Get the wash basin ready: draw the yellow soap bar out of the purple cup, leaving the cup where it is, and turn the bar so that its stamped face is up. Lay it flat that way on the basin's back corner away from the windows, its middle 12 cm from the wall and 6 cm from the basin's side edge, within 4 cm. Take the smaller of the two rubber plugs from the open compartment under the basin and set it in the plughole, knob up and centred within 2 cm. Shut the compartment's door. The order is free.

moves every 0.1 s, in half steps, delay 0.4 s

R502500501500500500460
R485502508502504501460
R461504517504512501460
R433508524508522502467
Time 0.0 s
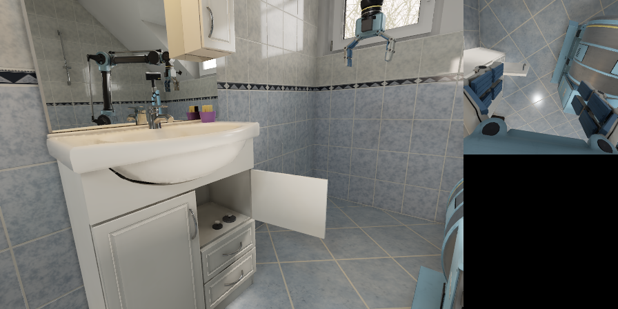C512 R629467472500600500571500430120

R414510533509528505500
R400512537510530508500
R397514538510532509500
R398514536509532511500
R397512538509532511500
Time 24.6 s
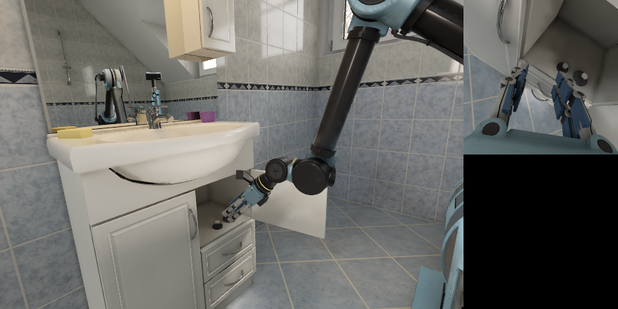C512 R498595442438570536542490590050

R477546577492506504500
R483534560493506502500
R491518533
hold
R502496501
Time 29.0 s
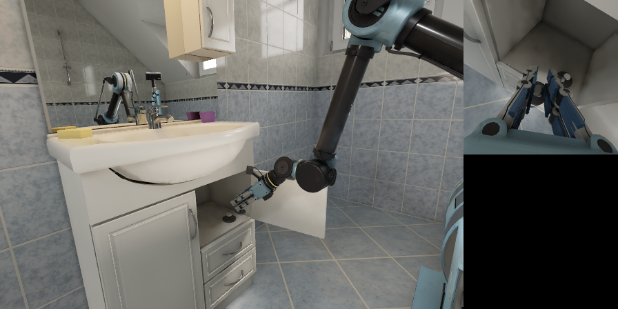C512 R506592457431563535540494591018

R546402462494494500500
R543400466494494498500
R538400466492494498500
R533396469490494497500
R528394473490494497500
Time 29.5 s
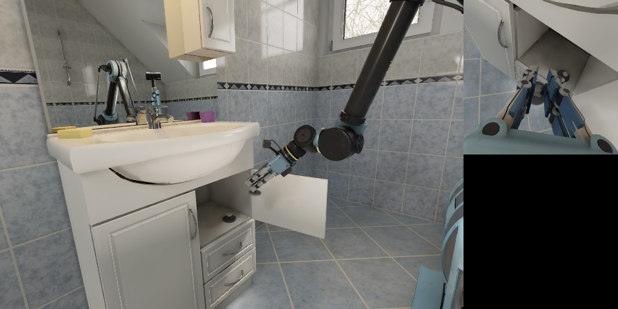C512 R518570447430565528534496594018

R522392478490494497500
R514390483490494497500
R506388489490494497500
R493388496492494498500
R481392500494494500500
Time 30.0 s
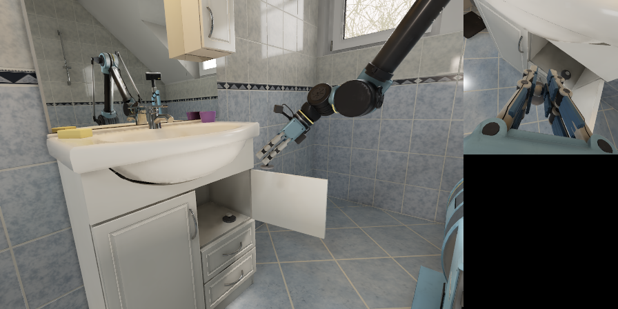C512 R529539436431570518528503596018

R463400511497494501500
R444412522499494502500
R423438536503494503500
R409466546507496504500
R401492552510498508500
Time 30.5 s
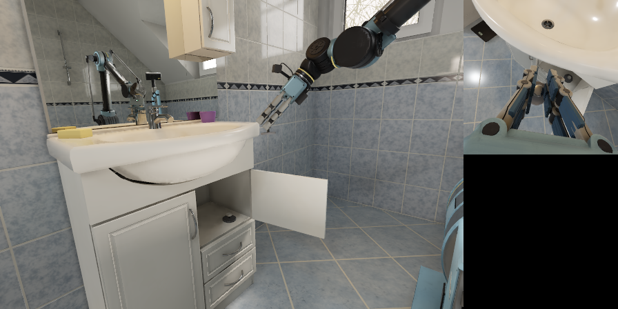C512 R528510434433574509523509597018

R403508552511498506500
R416514546511500506500
R434514535509500505500
R464510520
hold
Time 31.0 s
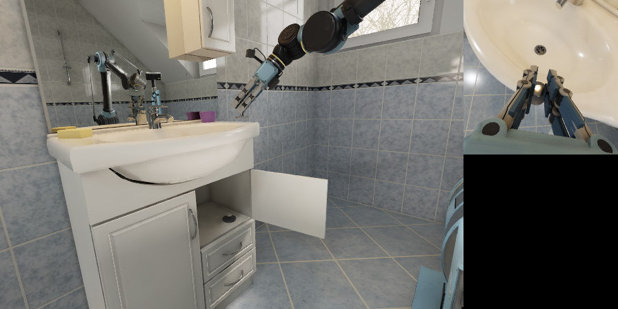C512 R506499444431572510519505598018

hold
R501498503
hold
hold
hold
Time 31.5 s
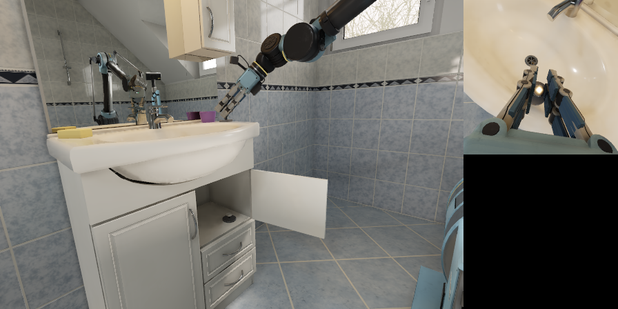C512 R494502450429570513519500598018

R501500504
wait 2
R502498501
hold
R491506501
R475520500
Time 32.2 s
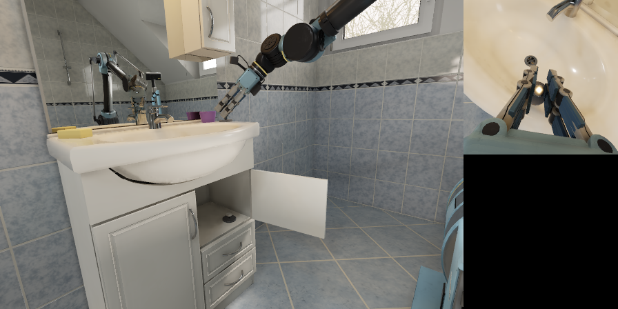C512 R494502451429570513519500598018

R454538500
R439550501
R430558500
R427558499
R429558500
R429558500502500501500
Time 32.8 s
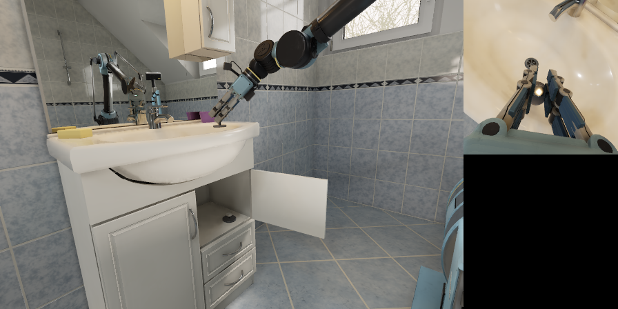C512 R489506450429570513519501598018

R429558500
R429558500
R439552501
R454544500
R471536499
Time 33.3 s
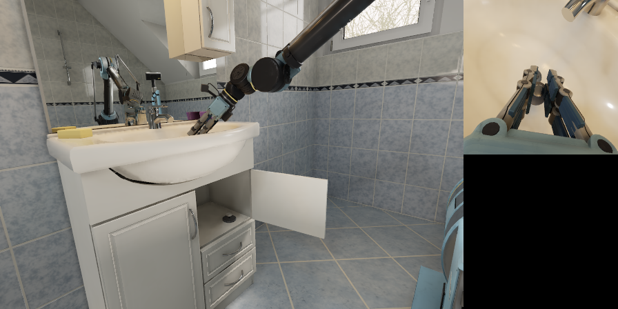C512 R467524450429569514519500598018

R487528502
R497520503
R499514504
R499510502500500500529
hold
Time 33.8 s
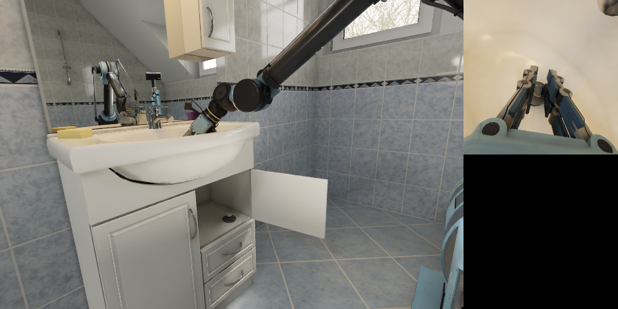C512 R453537450429569514519500598018

hold
hold
R501498503
hold
hold
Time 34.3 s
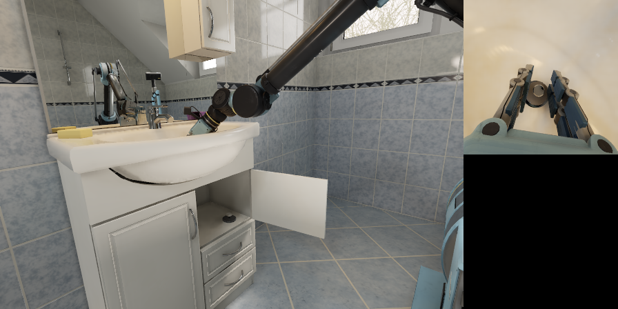C512 R453540450429569514519499598045

hold
R506480500
R517458499
R532440504
R549434510
R568434516
R584438521499500502460
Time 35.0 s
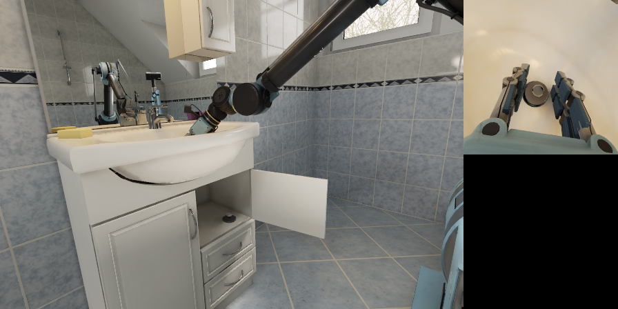C512 R454537450429569514519499598048

R591442523499500502460
R593444524499500502460
R595446525502500501463
R597448525
R599452524
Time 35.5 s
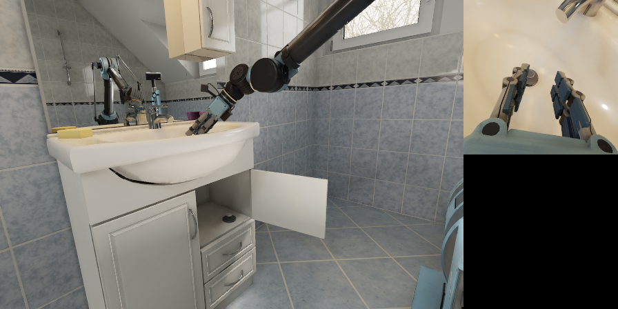C512 R471521453429569514519500598045

R601458527
R603466525503498499500
R605476526503498497500
R606490528503498497500
R606504530504496495500
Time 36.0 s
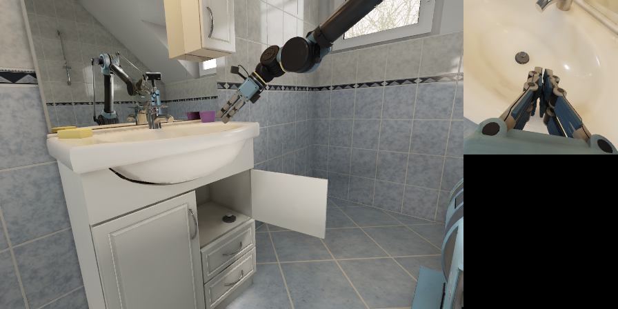C512 R497507459428568514519499598000

R602524529504496495500
R595542531502496494500
R586560532502494494500
R577572534501494492500
R569582535501494492500
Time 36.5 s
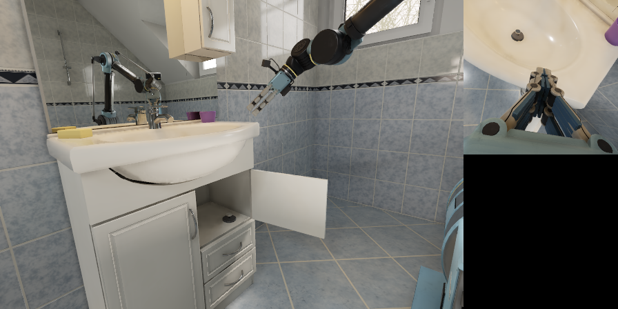C512 R525504466430570515516495599000

R562588535501494492500
R554594534498492493500
R548598535496492492500
R544602533497492491500
R539602529497492491500
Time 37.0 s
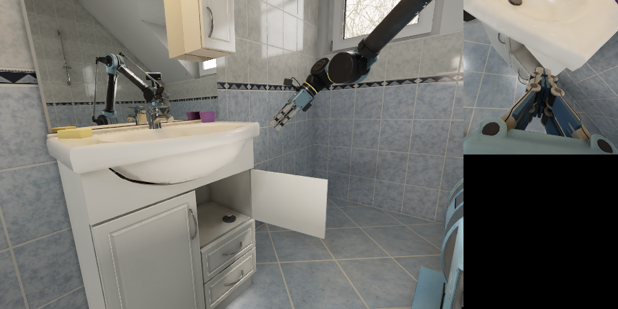C512 R546521474432572512510493599000

R534604524497492491500
R529606520497492491500
R527606513495492490500
R522608505495490490500
R514608496495490490500
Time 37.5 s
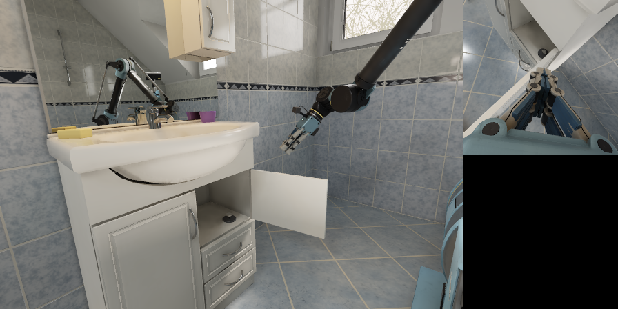C512 R558548482436576506503495600000

R506602487495492490500
R493584470496498492500
R478562453497504495500
R462538437499510497500
R450520429499518497500
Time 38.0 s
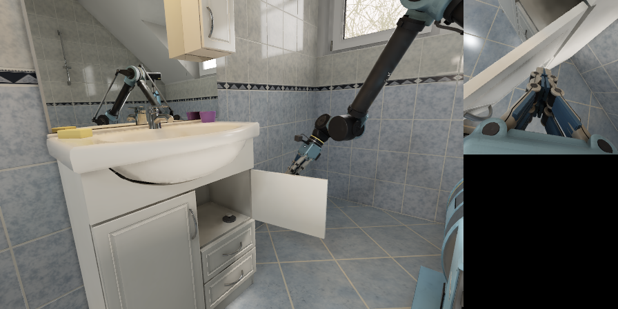C512 R563578483442581498494499600000

R438510427499522497500
R429502433500524500500
R422500443501526504500
R416498454500528506500
R410498466502528513500
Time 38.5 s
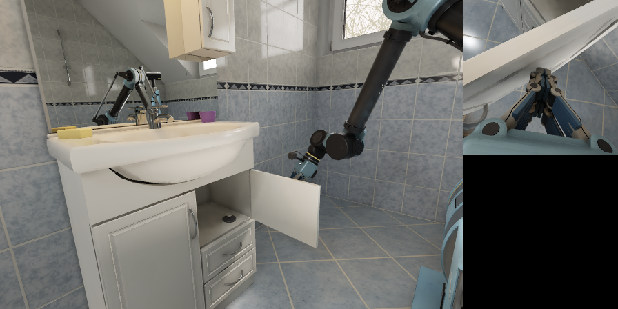C512 R554591468444583502504500600000

R405500475505526518500
R403502489507526523500
R405502502508526526500
R413502514509524524500
R424500519510522520500
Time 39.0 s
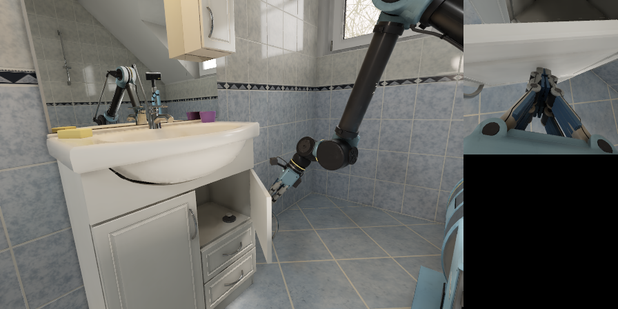C512 R531591455442579518529500596000

R438500522509518518500
R453500522508514513500
R468500521505512510500
R477500518504508508500
R485500514504506506500
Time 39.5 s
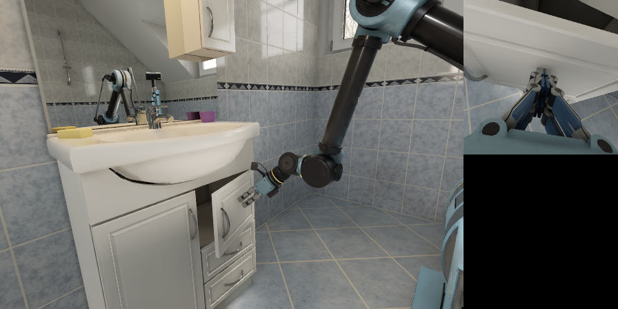C512 R508592457434565538549500587000

R491500510
R494500506
R499500504
hold
hold
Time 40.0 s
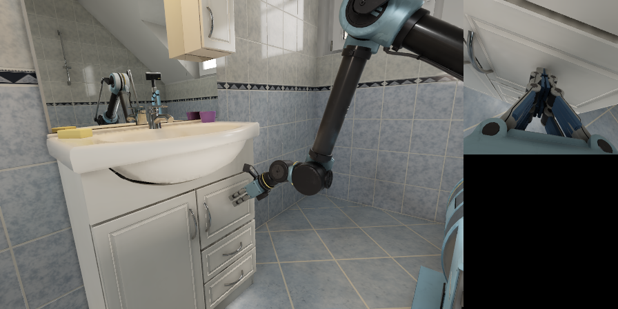C512 R501592461433558546556500583000

R516486490498500499540
R535472478497500497540
R553458467497500495540
R561452461496500494540
R556456464496500494540
R542466474497500495540
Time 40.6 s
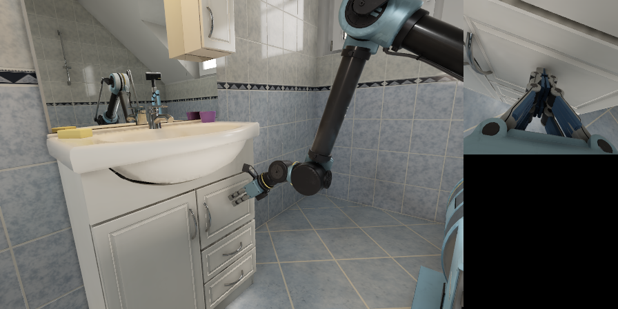C512 R501591461433558546557500582000

R523482487499500497540
R509494497498502499532
hold
R501500503500500500500
hold
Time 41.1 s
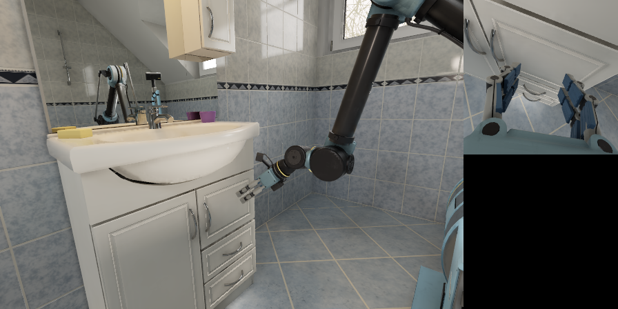C512 R514581452436563544557500582088

hold
hold
hold
hold
hold
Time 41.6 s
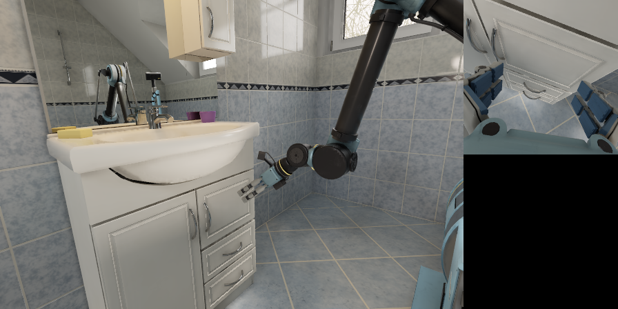C512 R515580451436563544557500582120

hold
hold
hold
hold
hold
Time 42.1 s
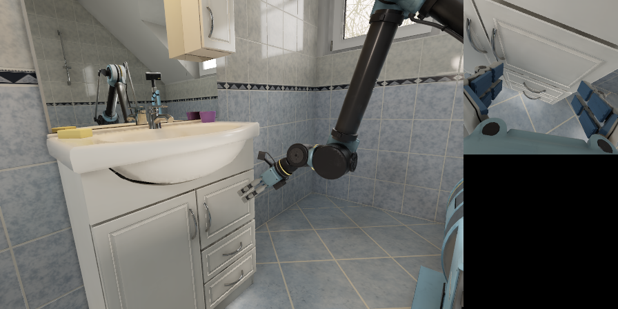C512 R515580451436563544557500582120

done
